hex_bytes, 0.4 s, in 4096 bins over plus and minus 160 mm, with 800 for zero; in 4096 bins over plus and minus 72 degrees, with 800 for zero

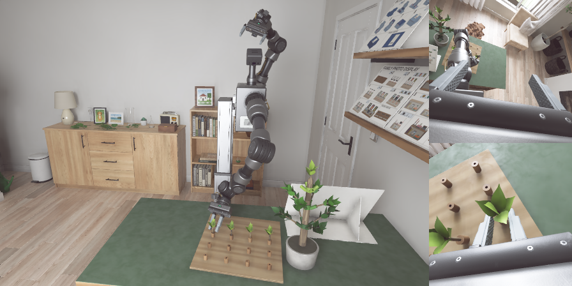R 5 775 1118, -33 69 -64, -89 0 46, 26. L 200 -126 1576, -40 59 -70, -91 -35 22, 110. Base. Camera 1627, 0 29 96, 100 -1 0

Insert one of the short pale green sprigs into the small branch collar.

7FA802804800800800FFE800800800800800800000800800800
